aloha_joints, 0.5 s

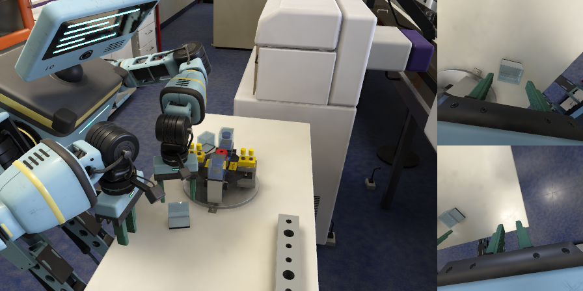R joints 139 70 -91 126 108 -101 62, 382 -315 193, 0 0 -100, -6 -100 0, 25. L joints 135 1 -104 95 107 -76 19, 412 -71 99, 0 1 -100, -95 -32 -1, 69. Torso joints 399. Base. Camera 657 -808 727, -15 84 -52, 98 19 1
[2.359, 0.014, -1.809, 1.665, 1.865, -1.329, 0.332, 0.63, 2.423, 1.218, -1.580, 2.200, 1.880, -1.765, 1.077, 0.23, 0.399, 0.000, 0.000, 0.000]

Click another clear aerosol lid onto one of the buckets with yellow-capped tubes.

[2.341, 0.012, -1.820, 1.669, 1.845, -1.314, 0.341, 0.63, 2.423, 1.218, -1.580, 2.200, 1.880, -1.765, 1.078, 0.23, 0.399, 0.000, 0.000, 0.000]
